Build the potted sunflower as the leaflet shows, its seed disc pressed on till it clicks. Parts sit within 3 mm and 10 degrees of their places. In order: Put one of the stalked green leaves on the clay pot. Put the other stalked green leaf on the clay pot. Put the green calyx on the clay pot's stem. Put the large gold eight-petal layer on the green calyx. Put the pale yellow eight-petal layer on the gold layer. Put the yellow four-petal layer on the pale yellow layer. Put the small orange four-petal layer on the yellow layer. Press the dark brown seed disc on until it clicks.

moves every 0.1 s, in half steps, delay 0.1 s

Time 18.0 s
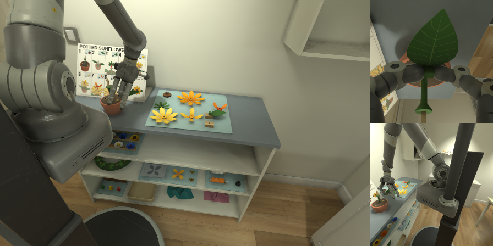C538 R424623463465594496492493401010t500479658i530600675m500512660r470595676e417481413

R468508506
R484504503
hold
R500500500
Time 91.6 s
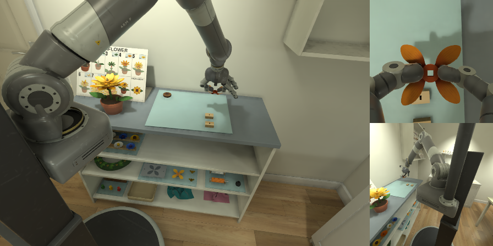C538 R543614476515590541598492481018t500477658i530606670m500519660r470606670e481488388

R399434493i500493504m500493497r500492504
R393440495497500499500t500505498i500492504r500493504
R389446494r500495503
R387452495496500501500i500496502m500492496
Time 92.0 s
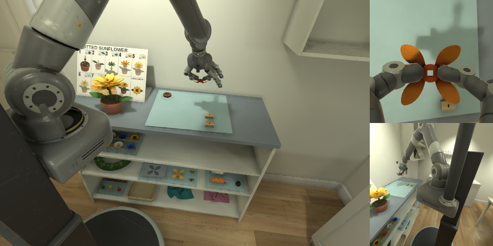C538 R521600475517590541598490480018t500478658i530598675m500518660r470598675e462473384

R384458493i500498501r500498501
R384462493
R382466494
R380472495
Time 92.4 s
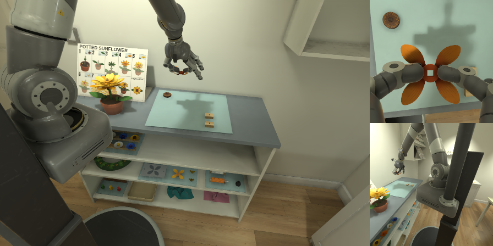C538 R495591473517590540598490480018t500478658i530596676m500518660r470596676e443464379

R380478493499500503500
R380482493
R378488493499500504500
R378494493
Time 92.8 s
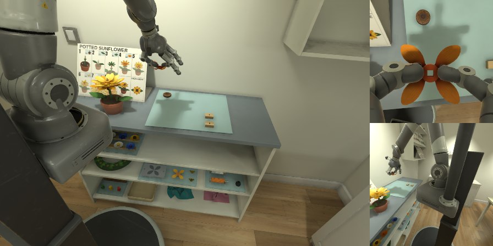C538 R465586471516590540598492480018t500478658i530596676m500518660r470596676e430459372

R380500493501500504500
R378506493
R380514493499500504500t500504498i500499500m500494497r500499500
R384520493500498506500m500493497
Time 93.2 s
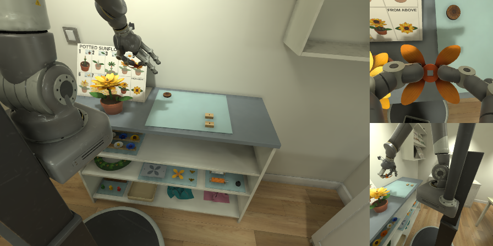C538 R441586470514590541598493480018t500478658i530596676m500518660r470595676e422458369

R393528493t500505498
R405532493501500504500
R423534496t500503498i500502499m500496498r500502499
R442532496501500504500i500506497r500507497
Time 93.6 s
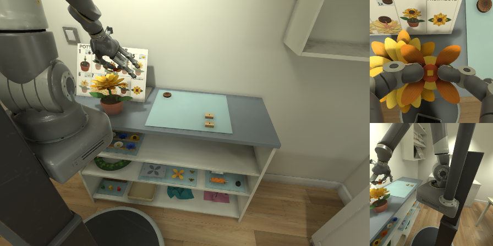C538 R419593468512590541598496480018t500478658i530595676m500519660r470594676e416459372

R461526496i500509496r500509496
R474518498t500503499i500509496r500509496
R487510498i500506497r500506497
hold
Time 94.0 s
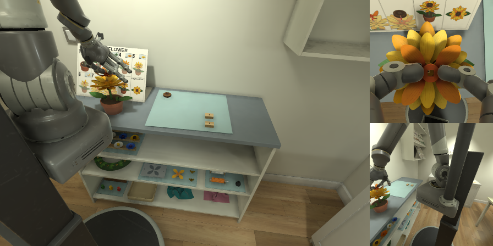C538 R410598468511590541598497480018t500478658i530604672m500519660r470604672e413460375

R500500500i500503498r500502498
hold
R500500500502498499500
R500504500503498497500e497500503
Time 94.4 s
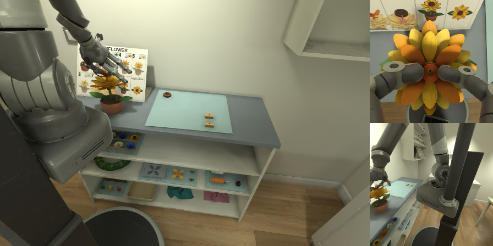C538 R410598468511590542598498480018t500478658i530607670m500519660r470606670e413460375

R500508500505498496500e491502505
R501510502503498497500
R500510500
R500510500
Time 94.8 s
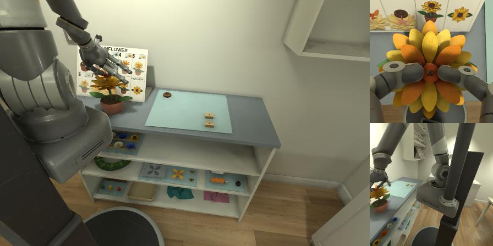C538 R410600468512589544598496482018t500478658i530607670m500519660r470606670e411461377

R500512500
R500514500
R500514500
R500512500
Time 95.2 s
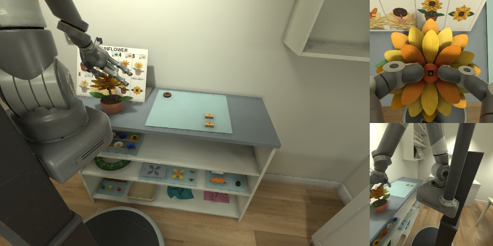C538 R410603468512589544598496482018t500478658i530607670m500519660r470606670e409462379

R500510500e480504504
hold
hold
R502500499i500499501m500495498r500500501
